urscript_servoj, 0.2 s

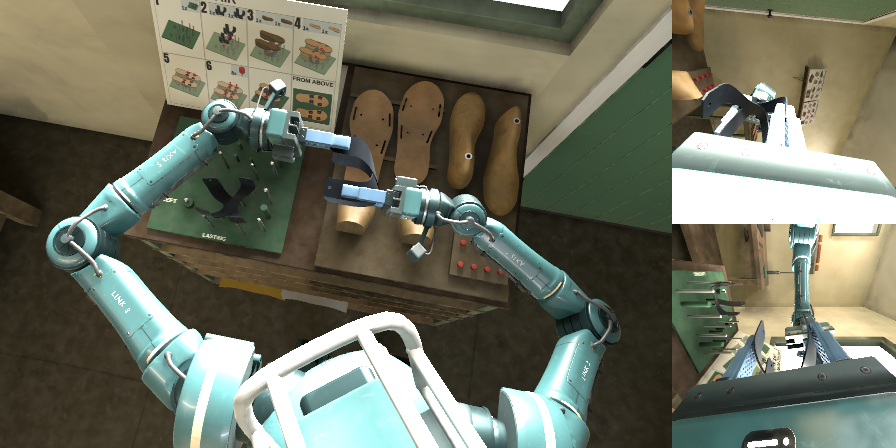R joints 52 30 -60 108 -59 30 -160, 412 94 1123, -1 100 0, -23 0 97, 72. L joints 80 60 -82 96 -5 54 -9, 478 119 1184, 1 -100 0, -15 0 99, 2. Torso joints 438. Base. Camera 137 66 1951, 25 5 -97, 19 -98 0
servoj([0.9027, 0.5260, -1.0509, 1.8803, -1.0373, 0.5277, -2.7842]) # right
rq_move(88) # right
servoj([1.3966, 1.0408, -1.4320, 1.6739, -0.0840, 0.9364, -0.1558]) # left
rq_move(251) # left
set_torso([0.438])
set_base([0.000, 0.000, 0.0000])

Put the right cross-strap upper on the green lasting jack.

rq_move(63) # right
rq_move(255) # left
